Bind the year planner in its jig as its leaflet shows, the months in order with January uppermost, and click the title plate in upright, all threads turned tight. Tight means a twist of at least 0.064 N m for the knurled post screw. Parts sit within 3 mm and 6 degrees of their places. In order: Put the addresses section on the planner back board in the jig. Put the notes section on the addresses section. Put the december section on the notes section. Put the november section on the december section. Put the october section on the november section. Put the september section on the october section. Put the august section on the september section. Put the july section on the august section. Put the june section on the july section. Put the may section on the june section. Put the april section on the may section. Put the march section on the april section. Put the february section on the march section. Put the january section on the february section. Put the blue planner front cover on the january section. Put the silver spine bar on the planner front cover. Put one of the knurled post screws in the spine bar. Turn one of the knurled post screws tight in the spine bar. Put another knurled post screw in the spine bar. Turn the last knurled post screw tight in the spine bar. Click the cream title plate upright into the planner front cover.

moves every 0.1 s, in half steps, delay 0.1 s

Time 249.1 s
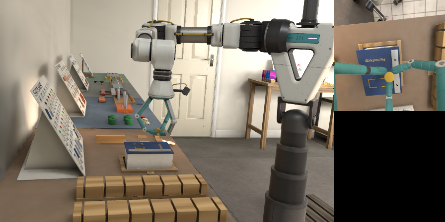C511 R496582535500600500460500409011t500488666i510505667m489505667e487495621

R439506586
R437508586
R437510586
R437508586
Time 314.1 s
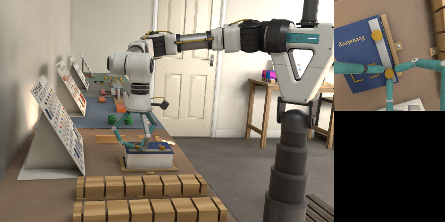C511 R481593526501600500443500418025t500481667i517509668m484510667e488506614

hold
Rt500502500i497499499m502498500
Rt500504500i495498499m504497500
Rt500504501i495498500
Rt500504500i496498500m504498500
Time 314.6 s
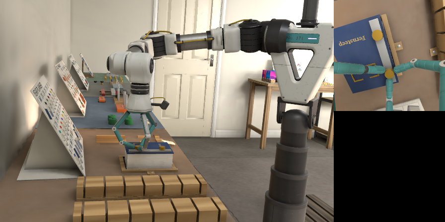C511 R481593526501600500444500417019t500484667i514508667m486508667e488506614

Rt500500501i499500500m501500500
Rt500503498i496498498m504498498
Rt500506496i493496495m507496495
Rt500508495i490494494m510494494
R502498499501506502500i491495495
R502496499501546502500e499496498
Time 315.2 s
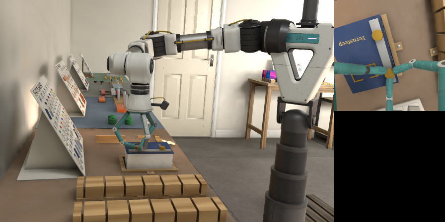C511 R481593526501600500444500417015t500486666i512507667m488507667e488506614

R502496501500590500500
R502496501500624500500
R502496501500638500500
R502496501500642500500
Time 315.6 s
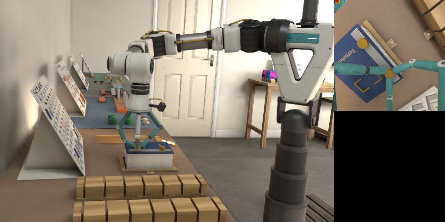C511 R481593526501600500411500455015t500486666i512507667m488507667e488505614

R504496499500644500500
R502496501500646500500e500500500
R502496501502646499500
R502496501502646499500
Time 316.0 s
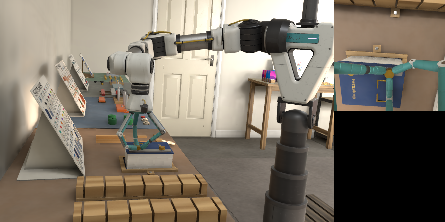C511 R481593526501600499406501535015t500486666i512507667m488507667e488506614

R504496499502646499500
R504496501500644500500
R504496501500644500500
R502496501500644500500
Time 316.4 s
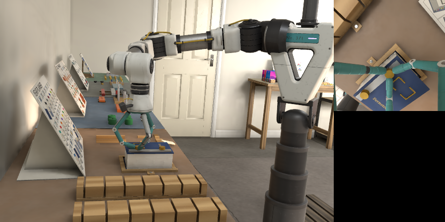C511 R481593526501600499463501593015t500486666i512507667m488507667e488507614

R502496501502646499500e500500500
R502496501502646499500
R504496499502646499500
R504496499502646499500
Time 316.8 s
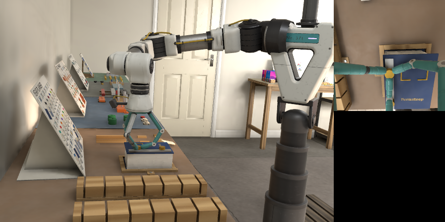C511 R481593526501600500544500590015t500486666i512507667m488507667e488507614

R504496499502644501500
R504496499501644502500
R504496501501644502500
R504496501500646500500t500506497i490496495
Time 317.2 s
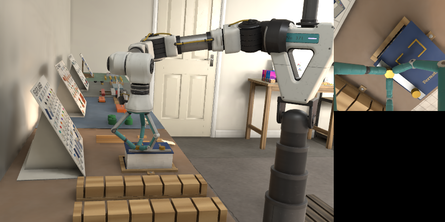C511 R481593526500600500596500528015t500486666i513507667m488507667e488508614

R502496499500646500500e500500500
R502496499502646499500
R504496499502646499500
R504496499500646500500
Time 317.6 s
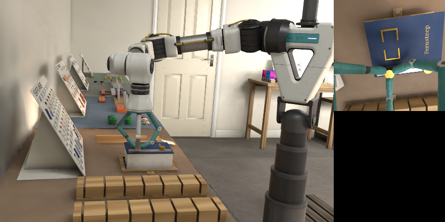C511 R481593526501600500585499447015t500486666i512507667m488507667e488508614

R504496499500638500500
R504496501500598500500
R504496501500554500500
hold
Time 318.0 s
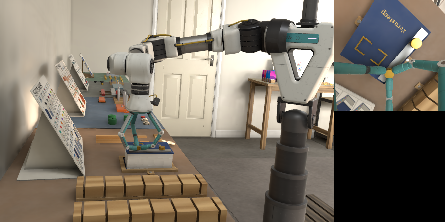C511 R481593526501600499531499405015t500486667i512506667m488507667e488509614

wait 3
Rt500503499i495498498m505498498
Rt500499500i499500500m501500500
Ri501500500m499500500
R502498499t500499500i502501500m499501500
Rt500498499m498501499
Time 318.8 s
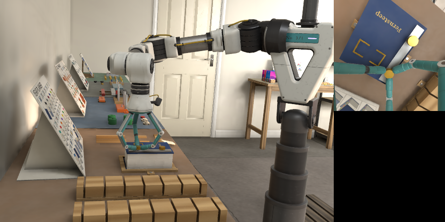C511 R481593526501600499526499404018t500485667i513507667m486507668e488509615

Rt500497500i502502500
Rt500497500i502501500m498501500
Ri502501500
R502496501500476500500m499501501
R502496501500430500500i501501500
R502496501500390500500m499501500
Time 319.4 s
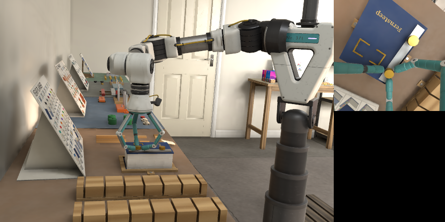C511 R481593526501600499529499404024t500481667i516509667m484509667e488510614

R502498501501368502500e498490501
R504498501499360502500t500500501
R504498499498356501500
R502496499498354501500
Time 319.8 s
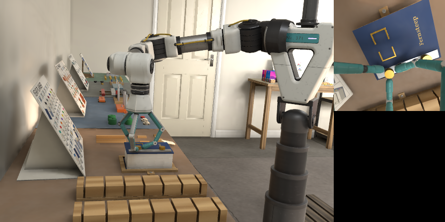C511 R481593526500600500583500444026t500481667i517510667m483510667e488508614

R502496501500354500500
R502498501500354500500
R504498501500356500500
R502498501498356501500
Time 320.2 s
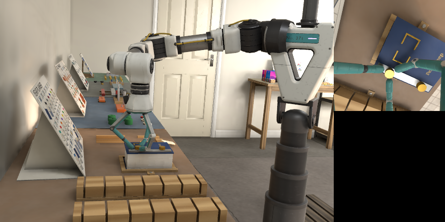C511 R481593526501600500597499524026t500481668i517510667m483510667e488508614

R502496501498356501500
R502496501498354501500e499492502
R504496501498354501500
R502498499498354501500
